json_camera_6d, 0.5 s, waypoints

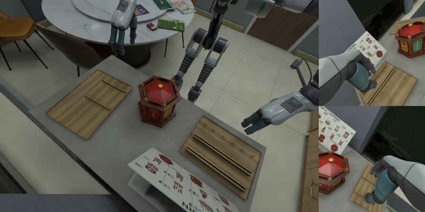R -144 -264 619, -12 54 84, -47 71 -52, 70, tips 21 13 153, 34 103 155, 9 103 154. L 343 68 528, -10 52 85, 86 -38 33, 22, tips 21 -36 153, 33 -79 154, 9 -79 155. Base. Camera 704, 9 -53 -85
{"right": {"position": [-0.144, -0.264, 0.619], "rotation": [0.876, 0.453, -0.166, -0.468, 0.712, -0.524], "gripper": 0.070, "thumb": [0.021, 0.013, 0.153], "index": [0.034, 0.103, 0.155], "middle": [0.009, 0.103, 0.154]}, "left": {"position": [0.343, 0.068, 0.528], "rotation": [-0.496, -0.765, 0.411, 0.862, -0.381, 0.334], "gripper": 0.022, "thumb": [0.021, -0.036, 0.153], "index": [0.033, -0.079, 0.154], "middle": [0.009, -0.079, 0.155]}, "base": [0.000, 0.000, 0.000]}

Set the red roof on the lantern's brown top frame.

{"done": true}
